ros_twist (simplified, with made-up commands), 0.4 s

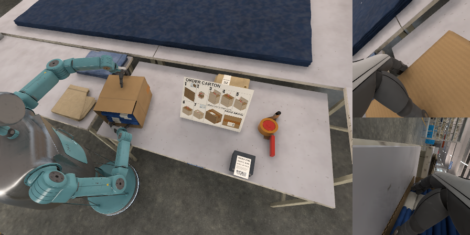R 411 90 781, 57 57 -59, -68 73 4, 96, tips 17 -12 123, 21 106 124, 4 108 125. L 615 236 961, -20 -17 -96, -75 -61 26, 96, tips 15 12 123, 21 -105 124, 4 -106 125. Base. Camera 417 -679 1850, 25 43 -87, 75 -66 -11

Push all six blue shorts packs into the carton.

right_twist: {linear: {x: 0.093, y: 0.076, z: 0.001}, angular: {x: 0.02, y: -0.03, z: 0.01}}
right_gripper: {position: 0.096}
right_thumb: {thumb_x: -0.002, thumb_y: 0.002, thumb_z: -0.001}
right_index: {index_x: 0.000, index_y: 0.000, index_z: 0.000}
right_middle: {middle_x: 0.000, middle_y: -0.002, middle_z: 0.001}
left_twist: {linear: {x: 0.000, y: 0.000, z: 0.000}, angular: {x: 0.00, y: 0.00, z: 0.00}}
left_gripper: {position: 0.096}
left_thumb: {thumb_x: 0.000, thumb_y: 0.000, thumb_z: 0.000}
left_index: {index_x: 0.000, index_y: 0.000, index_z: 0.000}
left_middle: {middle_x: 0.000, middle_y: 0.000, middle_z: 0.000}
cmd_vel: {linear: {x: 0.000, y: 0.000}, angular: {z: 0.000}}
